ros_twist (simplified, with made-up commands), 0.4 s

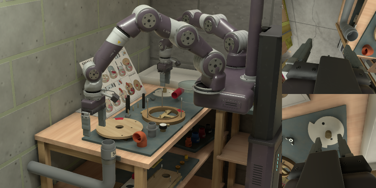R 531 -415 72, 0 0 -100, -2 -100 0, 48. L 398 503 180, 0 0 -100, 0 -100 0, 94. Base. Camera -494 1801 876, 44 -83 -34, -88 -47 0

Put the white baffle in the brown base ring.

right_twist: {linear: {x: -0.001, y: 0.002, z: -0.015}, angular: {x: 0.00, y: 0.00, z: 0.00}}
right_gripper: {position: 0.048}
left_twist: {linear: {x: 0.000, y: 0.000, z: 0.000}, angular: {x: 0.00, y: 0.00, z: 0.00}}
left_gripper: {position: 0.094}
cmd_vel: {linear: {x: 0.000, y: 0.000}, angular: {z: 0.000}}
